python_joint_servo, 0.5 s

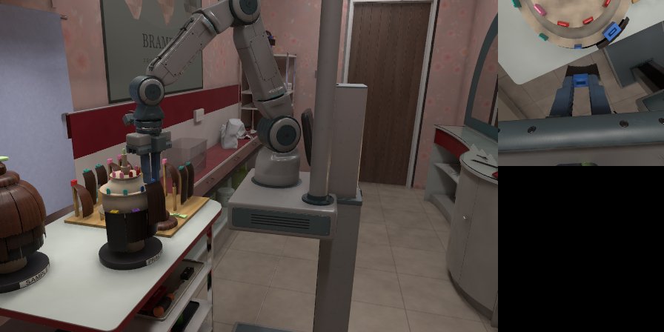R joints -32 16 14 119 -6 45 72, 356 288 1060, 0 0 -100, -39 -92 0, 18. Torso joints 597. Base. Camera -76 1142 1355, 19 -94 -27, -98 -20 2
arm.servo_j([-0.558, 0.276, 0.245, 2.084, -0.096, 0.789, 1.258])
arm.gripper.move(0.018)
torso.move(0.597)
base.move(0.000, 0.000, 0.000)

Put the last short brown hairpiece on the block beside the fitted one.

arm.servo_j([-0.534, 0.298, 0.232, 2.059, -0.098, 0.794, 1.227])
arm.gripper.move(0.012)
